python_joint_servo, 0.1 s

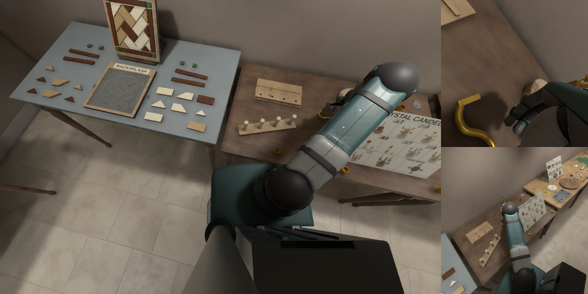R joints 45 64 82 2 -27, 513 -463 61, -21 -18 -96, 91 -40 -12, 29, tips 15 24 124, 24 68 125, 6 69 125. Torso joints 708. Base. Head 0 69. Camera -4 173 873, 36 0 -93, 0 -100 0
arm.servo_j([0.793, 1.110, 1.425, 0.037, -0.479])
arm.gripper.move(0.029)
arm.move_thumb(0.015, 0.024, 0.124)
arm.move_index(0.024, 0.068, 0.125)
arm.move_middle(0.006, 0.069, 0.125)
torso.move(0.708)
base.move(0.000, 0.000, 0.000)
head.move(0.000, 1.200)

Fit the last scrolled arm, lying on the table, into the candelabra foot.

arm.servo_j([0.792, 1.111, 1.422, 0.041, -0.482])
arm.gripper.move(0.030)
arm.move_middle(0.006, 0.070, 0.125)
head.move(0.000, 1.198)
